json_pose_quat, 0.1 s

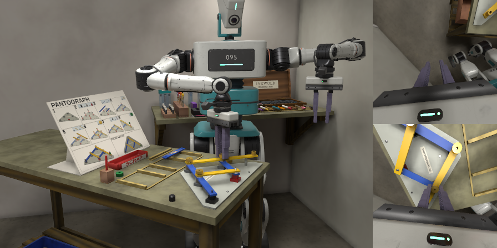R 443 -66 60, 1 0 -100, -83 -55 -1, 24. L 351 328 168, 0 0 -100, -32 -95 0, 31. Base. Camera 1601 -176 435, -98 -2 -22, -1 100 -2
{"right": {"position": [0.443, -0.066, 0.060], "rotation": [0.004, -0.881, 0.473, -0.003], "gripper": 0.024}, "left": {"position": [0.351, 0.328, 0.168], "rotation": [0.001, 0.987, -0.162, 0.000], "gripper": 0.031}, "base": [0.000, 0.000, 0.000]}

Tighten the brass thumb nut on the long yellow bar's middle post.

{"right": {"position": [0.443, -0.065, 0.061], "rotation": [0.004, -0.749, 0.663, -0.001], "gripper": 0.013}}
